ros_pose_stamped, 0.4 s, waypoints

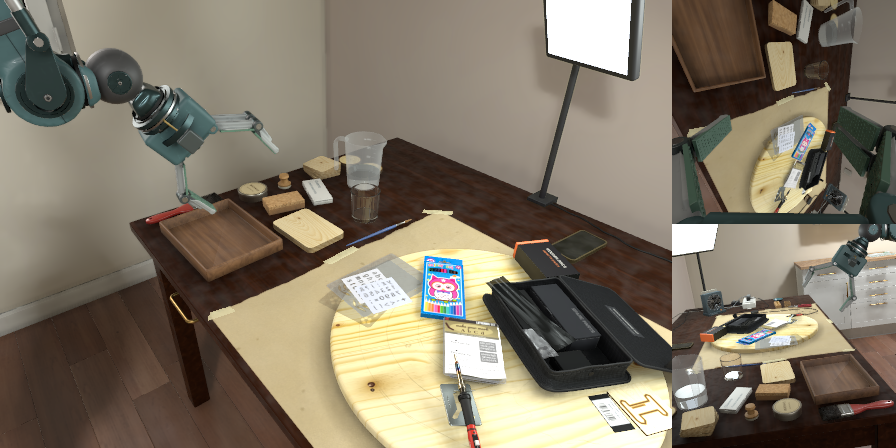R 569 446 258, 48 42 -77, 64 43 63, 164. Camera 849 -392 684, -9 84 -53, 99 10 0
pose: {position: {x: 0.5690, y: 0.4458, z: 0.2585}, orientation: {x: 0.433, y: 0.836, z: 0.315, w: 0.125}}
gripper: {position: 0.1639}

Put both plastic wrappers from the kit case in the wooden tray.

pose: {position: {x: 0.6630, y: 0.4141, z: 0.2605}, orientation: {x: 0.348, y: 0.858, z: 0.309, w: 0.216}}
gripper: {position: 0.1239}
